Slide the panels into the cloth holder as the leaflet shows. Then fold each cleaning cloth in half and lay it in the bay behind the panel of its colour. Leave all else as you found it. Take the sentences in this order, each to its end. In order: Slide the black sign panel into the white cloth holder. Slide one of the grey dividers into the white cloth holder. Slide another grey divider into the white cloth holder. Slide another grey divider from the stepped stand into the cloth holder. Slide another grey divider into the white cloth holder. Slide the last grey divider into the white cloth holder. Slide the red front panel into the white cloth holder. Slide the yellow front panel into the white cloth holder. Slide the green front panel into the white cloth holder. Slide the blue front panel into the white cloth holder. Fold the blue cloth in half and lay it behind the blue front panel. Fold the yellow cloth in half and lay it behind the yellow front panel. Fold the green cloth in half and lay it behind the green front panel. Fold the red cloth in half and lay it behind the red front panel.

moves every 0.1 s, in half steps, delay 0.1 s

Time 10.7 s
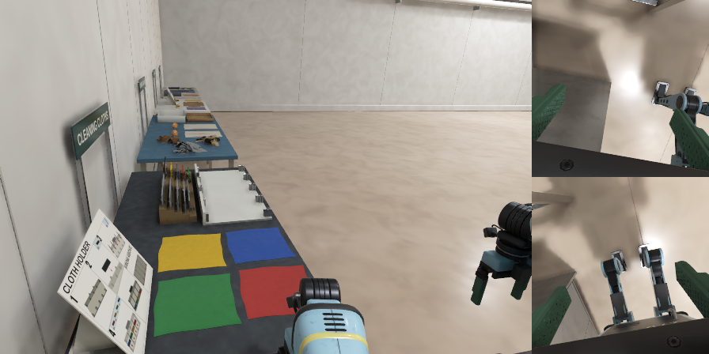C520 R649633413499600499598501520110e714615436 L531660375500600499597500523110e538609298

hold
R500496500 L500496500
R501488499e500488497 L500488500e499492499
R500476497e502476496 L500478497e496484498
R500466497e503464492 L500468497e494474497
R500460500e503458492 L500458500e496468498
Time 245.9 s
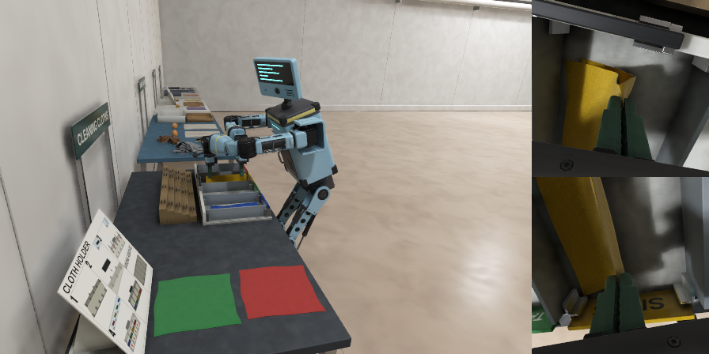C520 R468671722503599488476512596002e445605800 L423672710503599488476512596002e480610665

R495522518 L494522517497500500500
R495522518497500500500 L494522517497500500500
R497522517496500498500 L495522515496500498500
R497524514 L497524514496500498500
R497524514496500498500 L497524514496500498500
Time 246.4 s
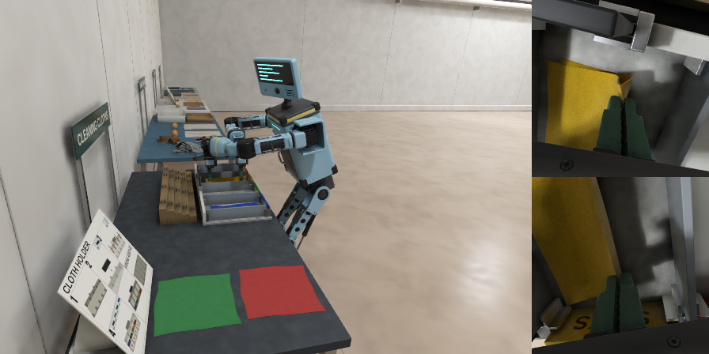C520 R467677726504599485476515596002e445609807 L422678714504599485476515596002e479613673

R498522510 L496522510
R498520510497500500500 L496518510497500500500
R498514507 L498514507
R501508504499500499500 L498510504499500501500
hold
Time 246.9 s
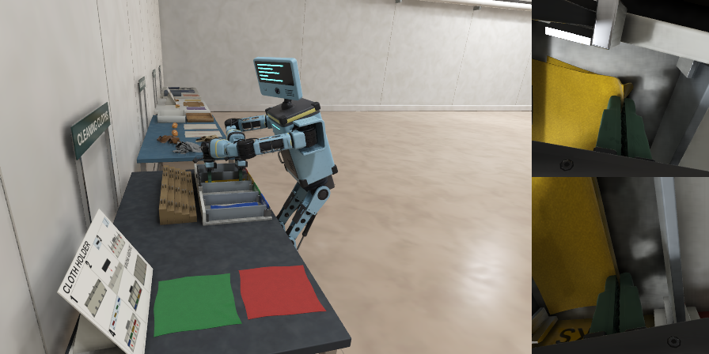C520 R466681728504598483476518595002e446612811 L421682716504598483476517595002e479616678

hold
R500500500
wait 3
R500500503 L499500501
R498500504503498500500 L498500504
R498500507 L497500508503500500500
R497500508504500502500 L496500510504500502500
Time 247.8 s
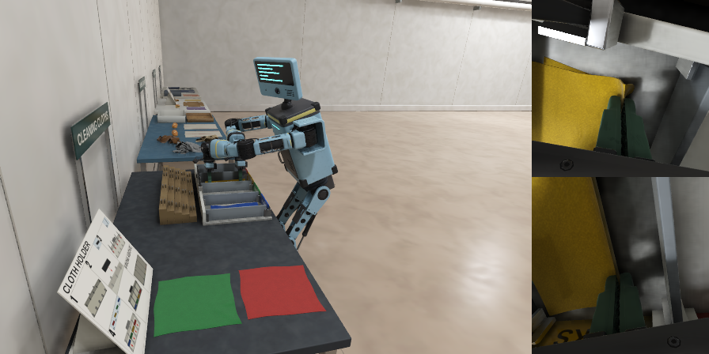C520 R466681729504599484475517595002e446612811 L421682717504599483476517595002e479616679

R497500508504500502500 L497500511504500502500
R498500507504500502500 L498500510504500502500
R497500508 L498500507504500502500
R497500506503500500500 L498500504
hold
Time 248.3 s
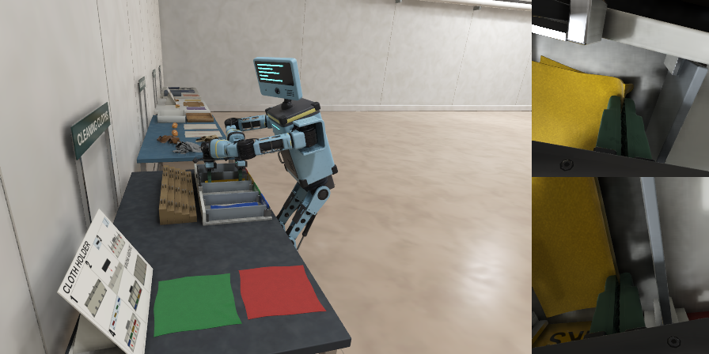C520 R465681731503599487475513596002e446611811 L420682719503599487475513596002e479616679

hold
hold
R500500500500500500512 L500502500500500500512
hold
hold
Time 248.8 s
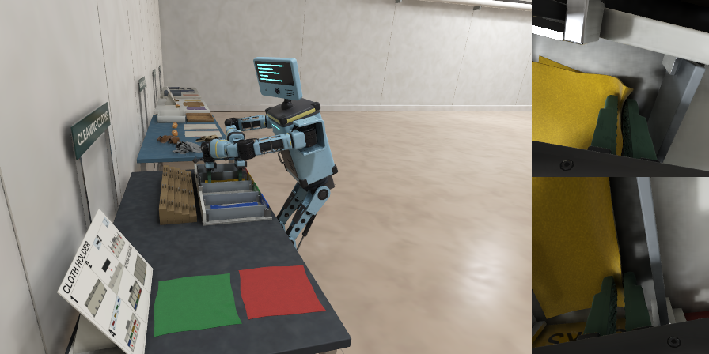C520 R465681731503599488475513596014e446611811 L420683719503599488475513596014e479616679

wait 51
R501496501 L499496501503500500500
R500492503501500501500 L498492504
R500490503504500502500 L498488504503500500500
R500490503504500502500 L498488504504500502500e497488491
R498490504e497486497 L499488501504500502500
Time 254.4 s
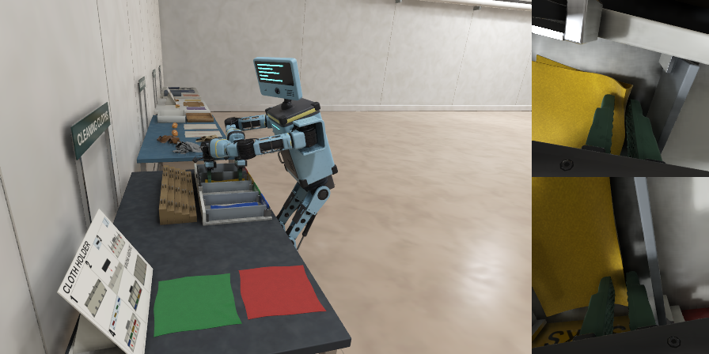C520 R465680731502599489475511596014e445610810 L420681720503599490476511596014e479615678

R500488503503500500500 L500488503
R500482503 L501484501
R500474500 L500474500
R500462500 L500460500
R500450500 L500448500
